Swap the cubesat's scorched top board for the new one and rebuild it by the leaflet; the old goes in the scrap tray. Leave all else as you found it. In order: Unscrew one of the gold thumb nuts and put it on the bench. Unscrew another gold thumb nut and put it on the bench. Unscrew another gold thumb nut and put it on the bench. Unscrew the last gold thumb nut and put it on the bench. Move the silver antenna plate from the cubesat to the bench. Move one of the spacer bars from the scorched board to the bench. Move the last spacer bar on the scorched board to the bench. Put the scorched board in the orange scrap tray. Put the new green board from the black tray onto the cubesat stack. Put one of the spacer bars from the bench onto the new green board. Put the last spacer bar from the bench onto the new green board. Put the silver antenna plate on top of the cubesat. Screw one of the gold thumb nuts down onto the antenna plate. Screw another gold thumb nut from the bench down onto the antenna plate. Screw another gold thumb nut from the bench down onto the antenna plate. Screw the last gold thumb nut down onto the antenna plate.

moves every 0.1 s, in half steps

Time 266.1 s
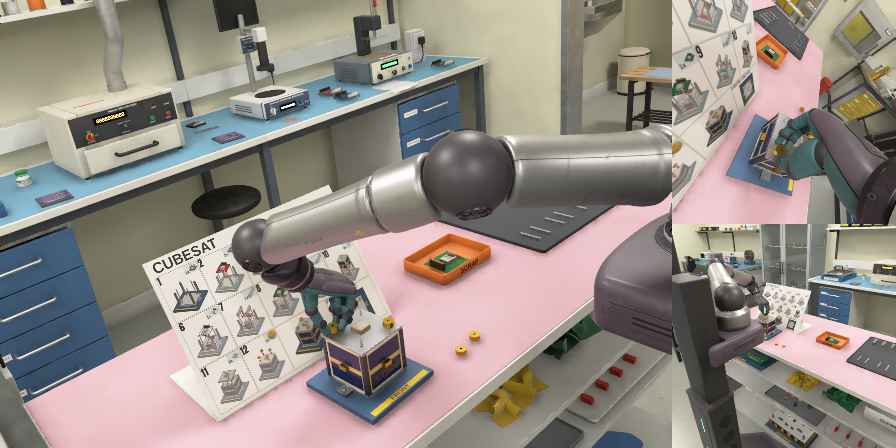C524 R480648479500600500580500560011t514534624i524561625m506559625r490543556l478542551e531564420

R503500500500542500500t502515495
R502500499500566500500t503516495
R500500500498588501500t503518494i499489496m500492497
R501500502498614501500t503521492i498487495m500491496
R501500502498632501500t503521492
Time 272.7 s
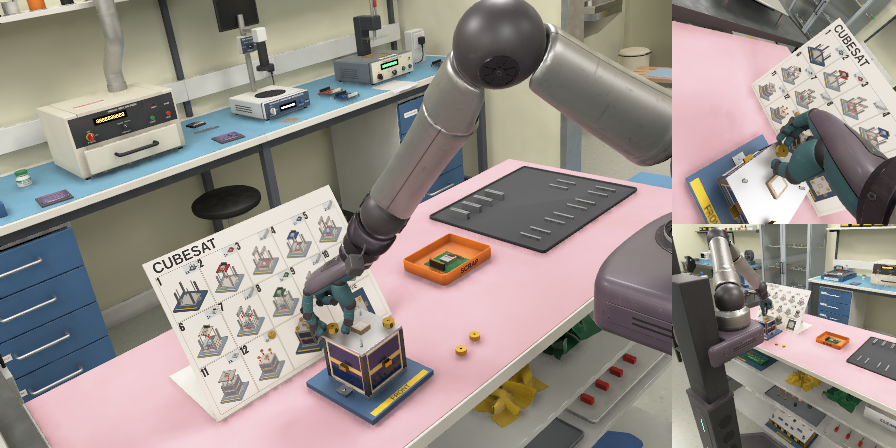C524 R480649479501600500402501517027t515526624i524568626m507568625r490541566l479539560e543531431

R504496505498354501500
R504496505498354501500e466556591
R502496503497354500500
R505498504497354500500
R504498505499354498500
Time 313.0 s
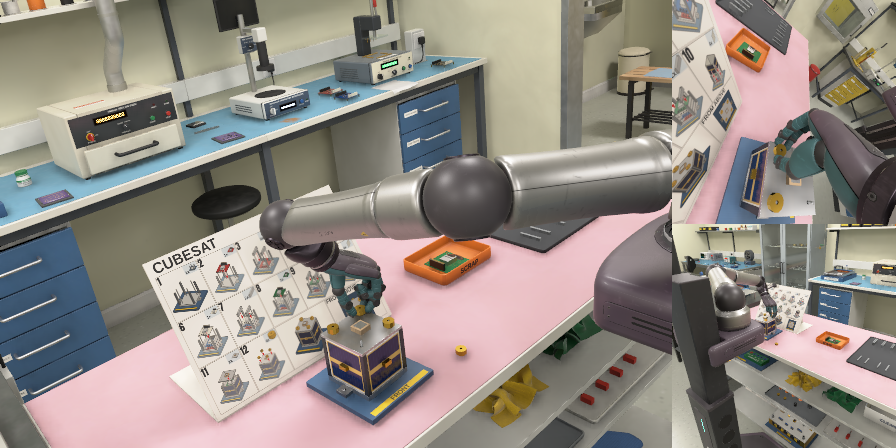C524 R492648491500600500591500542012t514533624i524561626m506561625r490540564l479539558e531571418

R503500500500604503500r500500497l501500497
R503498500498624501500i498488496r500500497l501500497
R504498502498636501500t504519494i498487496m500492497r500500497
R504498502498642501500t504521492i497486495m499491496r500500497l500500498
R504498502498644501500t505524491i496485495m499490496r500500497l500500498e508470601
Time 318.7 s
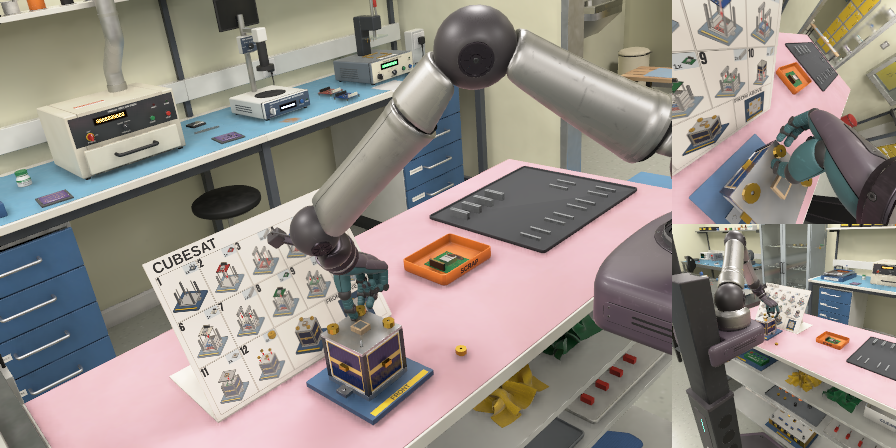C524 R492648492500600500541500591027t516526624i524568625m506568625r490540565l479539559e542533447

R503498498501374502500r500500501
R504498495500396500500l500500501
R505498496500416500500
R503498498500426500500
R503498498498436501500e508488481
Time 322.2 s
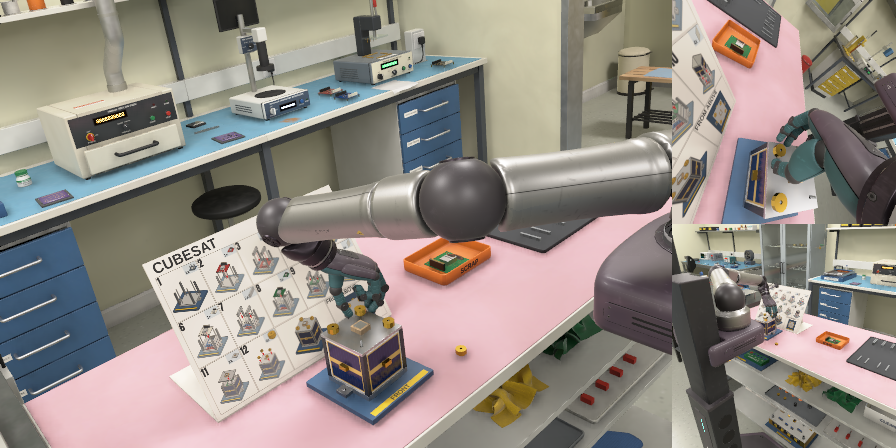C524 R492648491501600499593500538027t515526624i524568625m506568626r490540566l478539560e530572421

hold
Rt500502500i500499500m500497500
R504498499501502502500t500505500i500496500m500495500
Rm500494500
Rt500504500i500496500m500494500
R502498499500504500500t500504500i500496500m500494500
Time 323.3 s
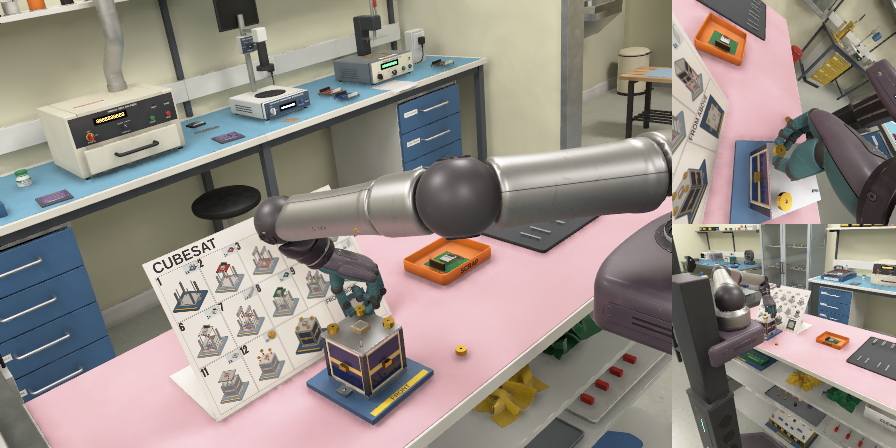C524 R492648491500600500598500521013t515532624i524561625m506560626r490540566l478539560e529573426

R504498502498604501500t502517494i499492497
R504498502500626500500t502518494i499491497m500490496r500500497l501501497
R504498502500640500500t502520493i498490496m500489495r500500497e502482613
R506498501498646501500t502522491i498490496m500488494l500500498
R506498501498648501500r500500497l500500498
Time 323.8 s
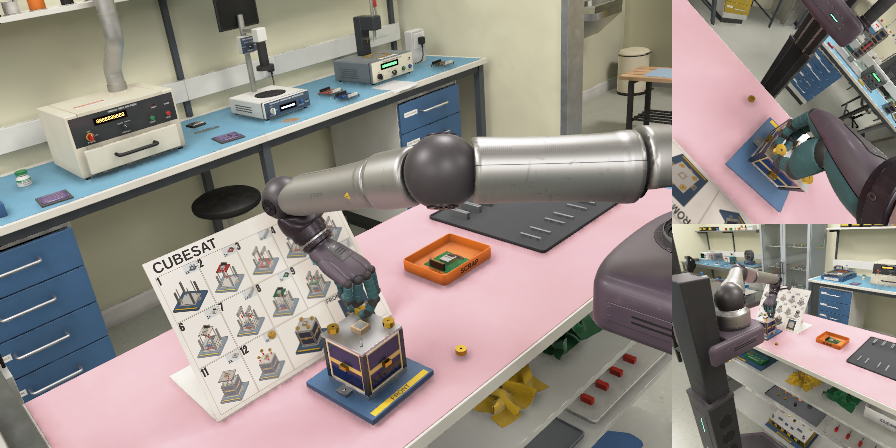C524 R492648491500600501578501437011t515534624i524560625m506559625r490540561l479540555e528571447

R506498501498648501500l500500498
R506498501498648501500t503522491m499489495r500501497l500501498
R506498501498648501500
R507498500498648501500r499501498l500501498
R506498498500648500500
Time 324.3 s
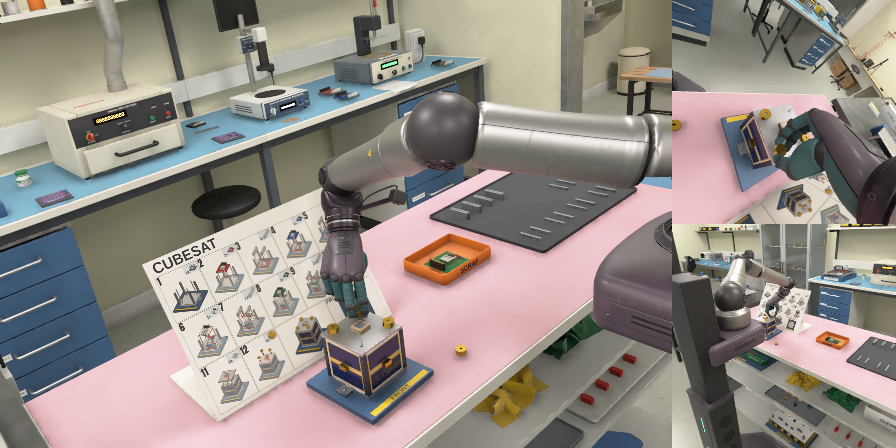C524 R492648492500600500480500402010t515534624i524560625m505559625r490541558l479541553e531559450

R505498496500648500500
R505498496500648500500r500501499
R505496496501648502500e523442408
R505498496501648502500
R505498496503648500500e532460383
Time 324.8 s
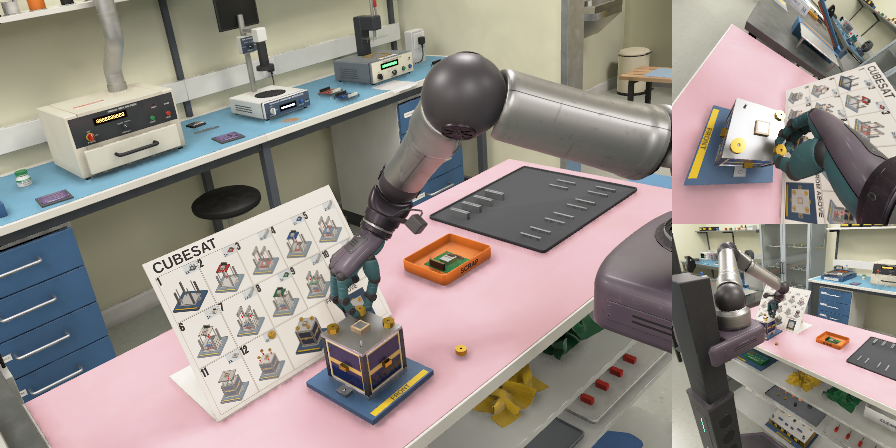C524 R492648492500600499404500473010t515533624i524560624m505558625r490542556l478541551e535545434

R505498496502644499500
R505496496502624499500e535474406
R505496496503602500500
R505498496503584500500
R508500497502574499500
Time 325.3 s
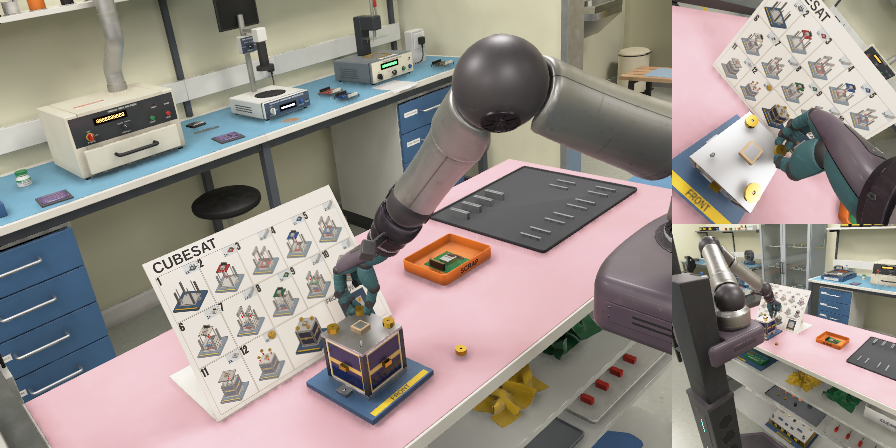C524 R492648491500600499418501557010t514534624i524560624m505558625r490542556l478541551e542538418

R504500499502562499500
R502498499503550500500e534416619
R500496500504540502500t503521492i497488496r500501499
R502496499502540499500
R502496499500550497500
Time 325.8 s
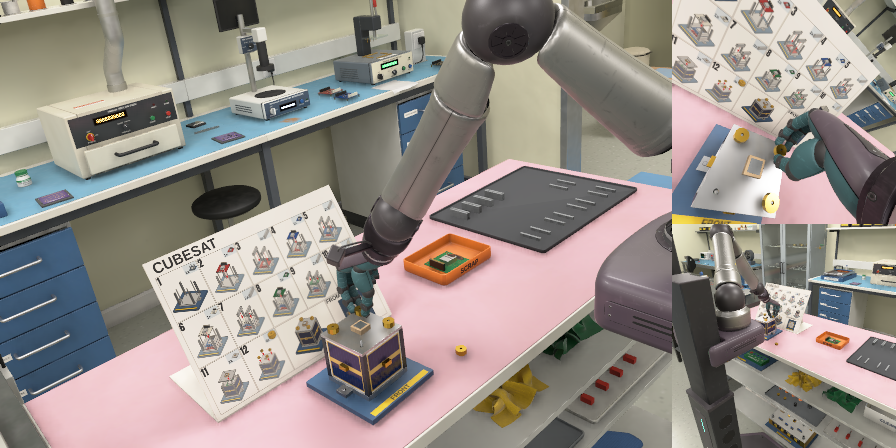C524 R492649491499600500446499584010t514533624i524559624m505558625r490543556l478541551e547525435

R502496499499568498500t504523492i498490497
R502496499500596500500
R502496499500622500500e471538524
R503498498499640498500
R503498498499646498500
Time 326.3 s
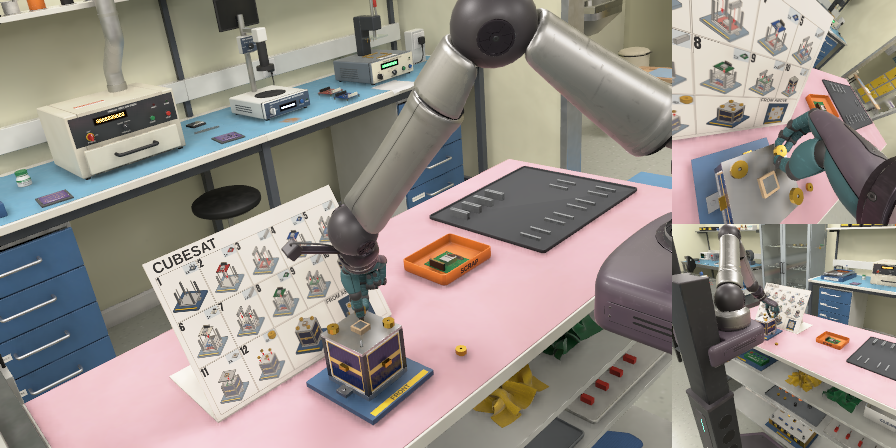C524 R492648491499600500515500599011t514533624i524559625m505558625r490543556l478541551e544529443

R503498498499646498500
R502498499499646498500e453592550
R502498499499646498500
R503498500496636498500
R503498500496594498500
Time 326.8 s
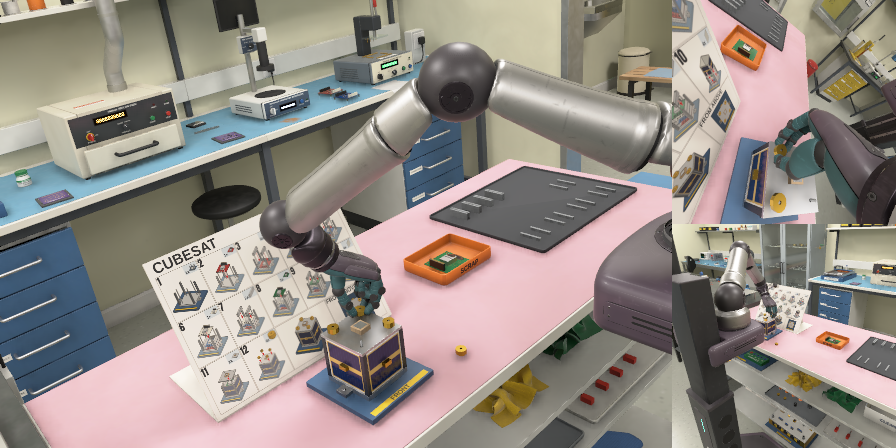C524 R491648491499600501594500533010t514534624i524560625m505559625r490543556l478541551e535547453

hold
hold
R504496499500504500500
hold
hold
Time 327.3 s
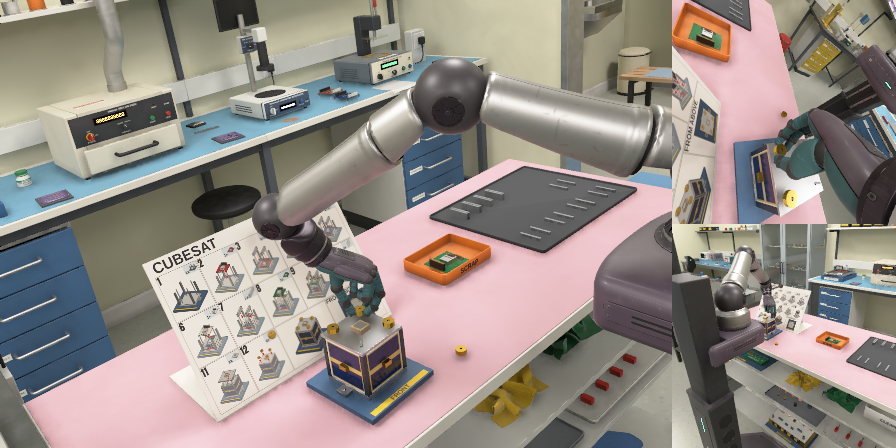C524 R491648491500600500599500513010t514534624i524560625m505559625r490543556l478541551e534550457

R504498499
hold
hold
R506498498t506522491i497489495
hold
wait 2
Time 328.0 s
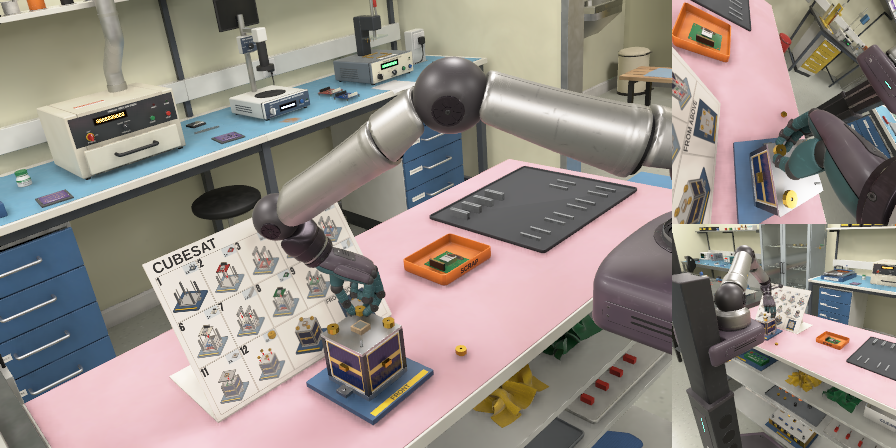C524 R492648491500600500599500513011t516534624i523561625m505558625r490543556l478541551e534550457

Rt502516494i499492497m500493497
R504496499500498500500t500505498i500497499m500498499
Rt500499500i500501500m500501500
R504496499500500500500t500497500i500504500m500504500
R504488499t500495500i499506500m500507500r500500501
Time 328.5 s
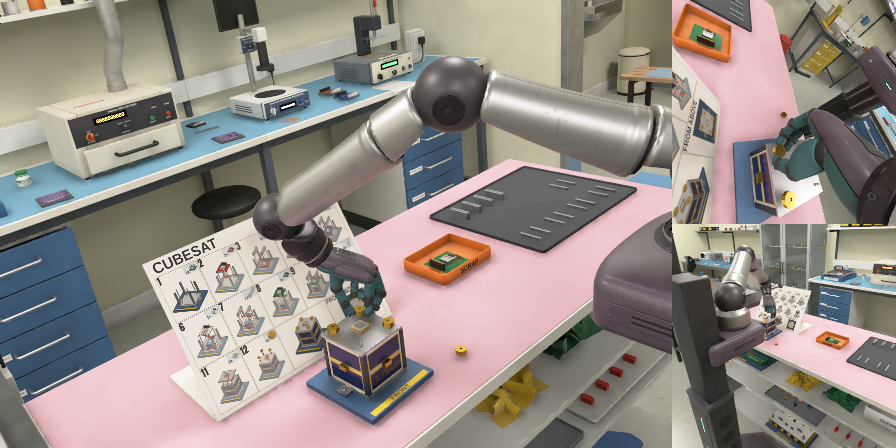C524 R492648491500600500599500513016t516530624i523563625m505560625r490543556l478541551e534550456

R503478500500500500500t499493500i500509500m500510500r500497503l500499504
R503470500500490500500i500505501m501507500r500498506l500499503
R503470500500472500500t500497500i501501500r500499504l501498506
R503478498500442500500i500499500r500500506l501499504
R503486498500414500500t500501500i500499500l501499504
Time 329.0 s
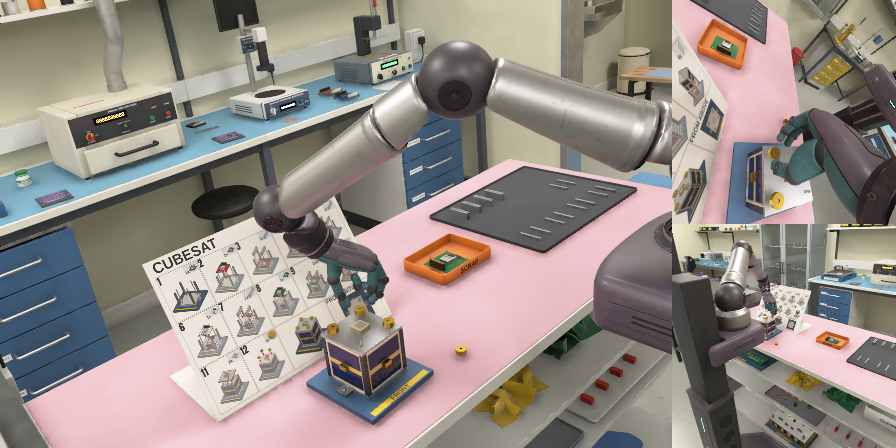C524 R492643491500600500594500534029t515525624i524568625m506569625r490540563l479539557e536545454

R503492498500390500500r500500504l500500502e530432453
R504496499500378500500l500500502e538424457
R504496499500372500500l500500501
R503498498501372502500
R503498498501370502500
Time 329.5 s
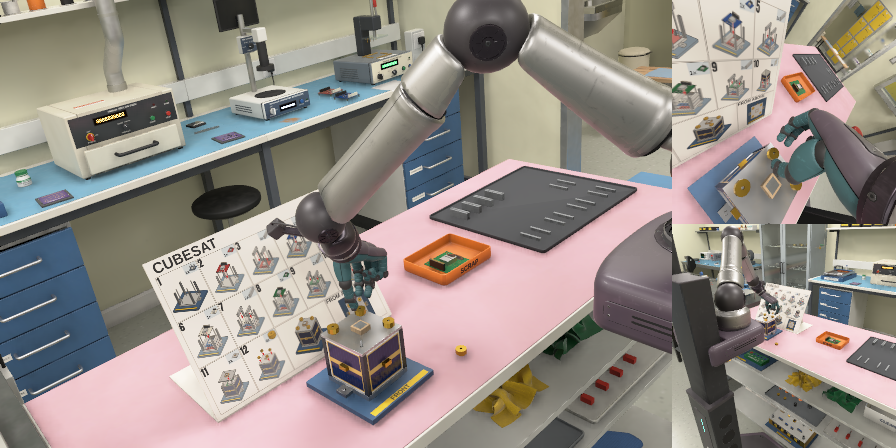C524 R492643491500600500532500595028t515526624i523568625m506569625r490541566l479539560e544529445

R503498498501370502500e548440487
R503498498501370502500
R505498496500376500500
R506500495500396500500
R506500495500420500500
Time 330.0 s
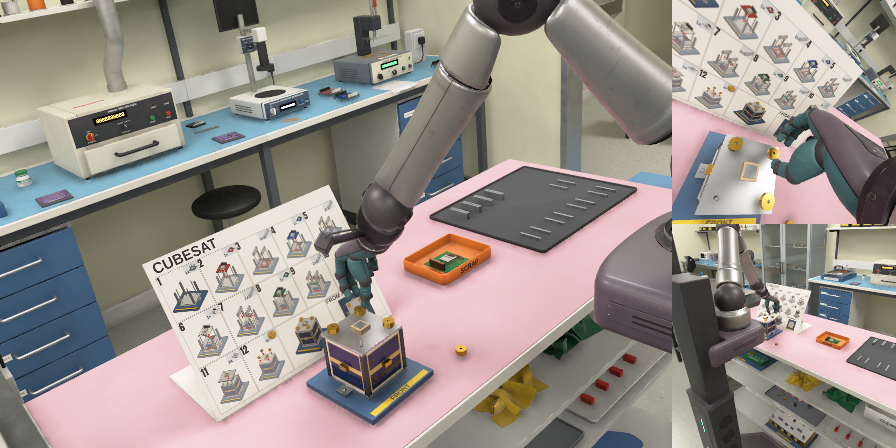C524 R492643491500600500447500585028t515526624i523568625m506569625r490541566l479539560e552519442

R508502497498438501500
R506500498497446500500e471544404
R510496497499446498500
R527492500500434500500
R555492504500426503500
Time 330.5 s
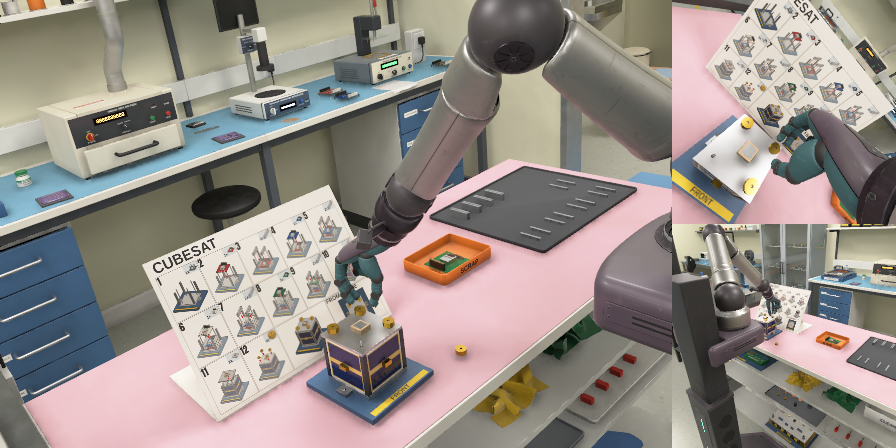C524 R495643491502600500415502553028t515526624i523568625m506569625r490541566l479539560e548526426

R594488505500430503500
R624486505500440503500e501492524
R640494503500450503500
R637510500498454501500
R617548500498456501500
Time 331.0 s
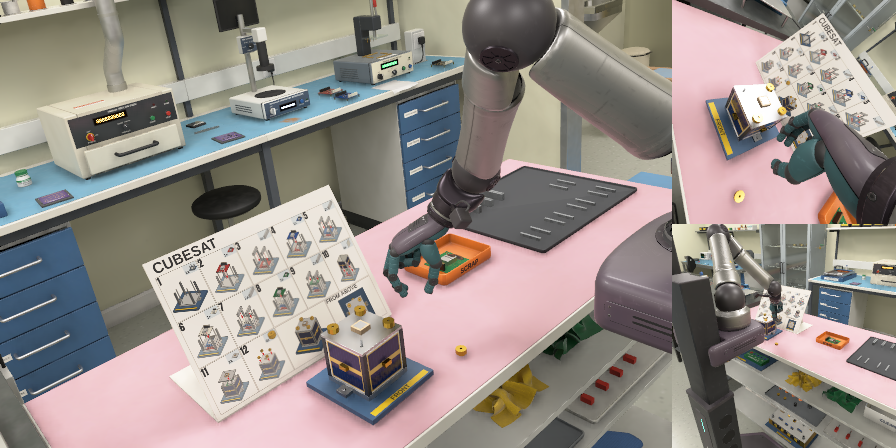C524 R520642492500600501401500513028t515526624i523568625m506569625r490541566l479539560e547526430

R596586501497456500500e441578582
R578614501497456500500e430612590
R566618501497458500500e438620587
R550596500498466501500e456600568
R536568501500478500500
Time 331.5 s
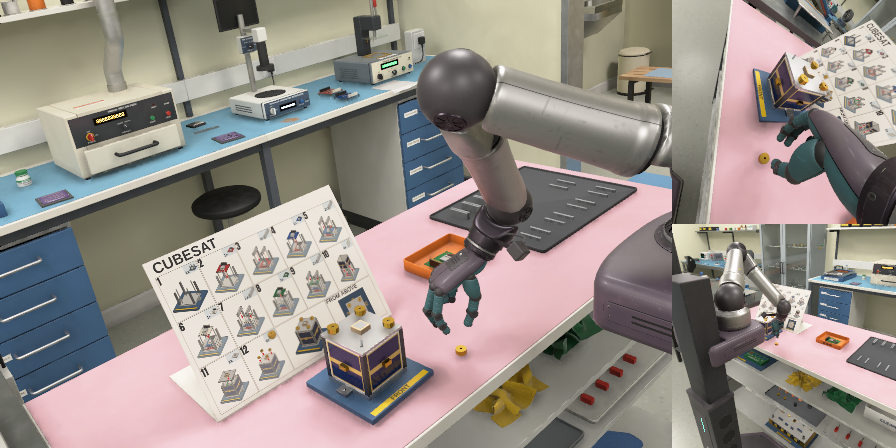C524 R535664492500600500401500483028t515526624i523568625m506569625r490541566l479539560e534546447

R520536500500488500500
hold
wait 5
R500498500
hold
hold
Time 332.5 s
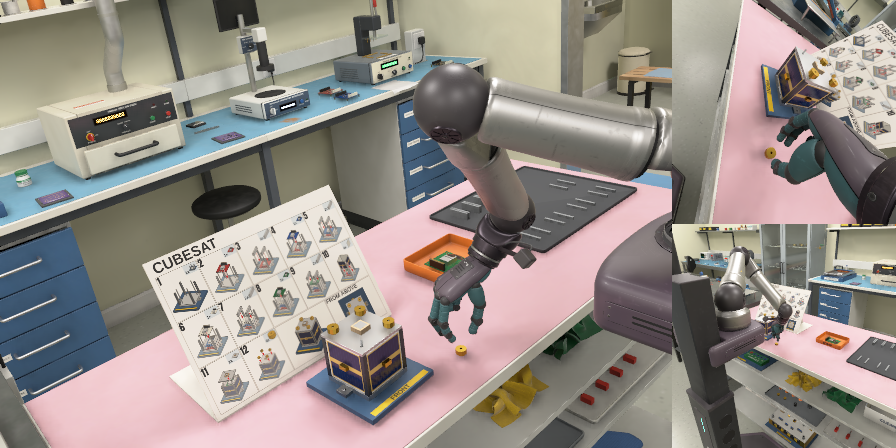C524 R536667492501600500402500480028t515526624i523568625m506569625r490541566l479539560e533551450

hold
R502506499500488500500
R502516499500476500500
R502526499500464500500
R502532499500458500500
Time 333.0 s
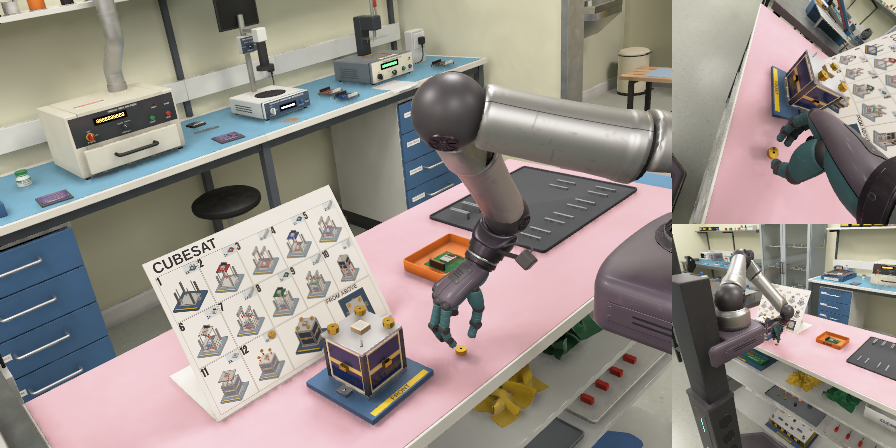C524 R536670492501600500406501466028t515526624i523568625m506569625r490541566l479539560e532554452

R502530499500468503500
R502526499500480503500
R503522500
R503518500500498500500e495522504
hold
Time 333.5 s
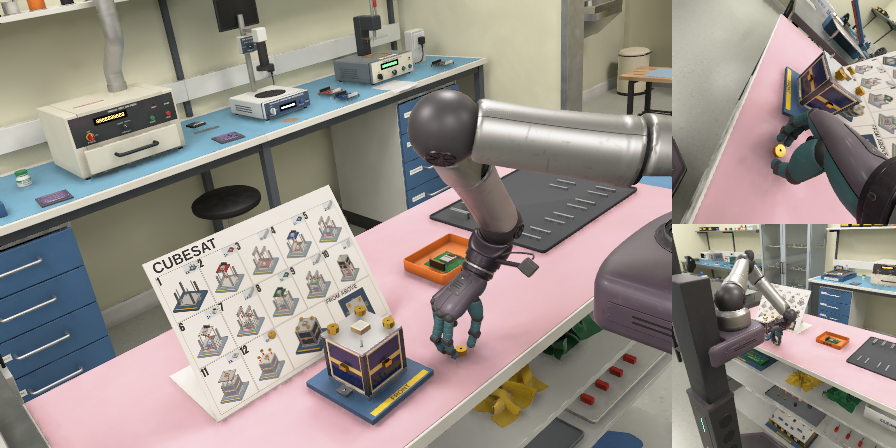C524 R536676492500600500411500455028t515526624i523568625m506569625r490541566l479539560e531560455

hold
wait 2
Rt500504500i500495500m500495500
hold
Rt500504500i500495500m500495500
Rt500504500i500495500m500495500
